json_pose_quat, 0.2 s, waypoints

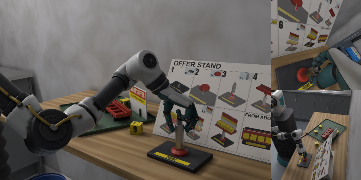R 495 -504 103, -1 -1 -100, 65 -76 0, 28, tips 14 25 125, 24 68 126, 6 68 126, -10 41 63, -21 39 57. Base. Camera -182 -928 424, 73 64 -25, 65 -76 -4
{"arm": {"position": [0.495, -0.504, 0.103], "rotation": [0.004, 0.939, 0.345, -0.006], "gripper": 0.028, "thumb": [0.014, 0.025, 0.125], "index": [0.024, 0.068, 0.126], "middle": [0.006, 0.068, 0.126], "ring": [-0.010, 0.041, 0.063], "little": [-0.021, 0.039, 0.057]}, "base": [0.000, 0.000, 0.000]}

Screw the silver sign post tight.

{"arm": {"position": [0.496, -0.504, 0.103], "rotation": [0.001, 0.824, 0.567, 0.000], "thumb": [0.015, 0.026, 0.125], "ring": [-0.010, 0.041, 0.064], "little": [-0.021, 0.039, 0.060]}}
